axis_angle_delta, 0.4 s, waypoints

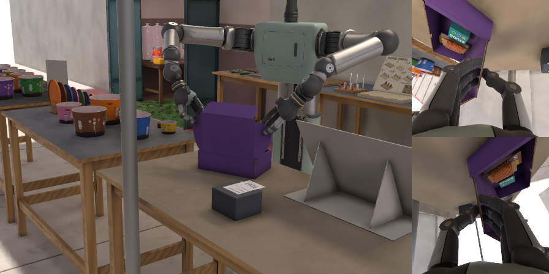R 635 -164 190, 22 62 -75, -86 49 15, 0, tips 0 -9 144, 23 4 145, 0 5 147, -23 7 147. L 636 137 189, 21 -63 -75, 88 45 -14, 0, tips 0 9 144, 23 -3 146, 0 -5 147, -23 -7 146. Base. Camera 2277 805 625, -84 -47 -25, -49 87 1

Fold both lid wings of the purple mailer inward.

right position: -1.1 0.8 -0.2; rotation: 0.23 0.13 -0.97 12.4; gripper: 0.0; thumb: 0.0 2.6 -1.7; index: 0.0 -1.1 -0.6; middle: 0.0 -1.7 -0.9; ring: 0.0 -1.8 -0.9
left position: -1.1 -0.9 0.0; rotation: -0.21 0.16 0.96 12.9; thumb: 0.0 -2.7 -1.7; index: 0.0 1.3 -0.7; middle: 0.0 1.6 -0.9; ring: 0.0 1.6 -0.8
base: 0.0 0.0 0.0
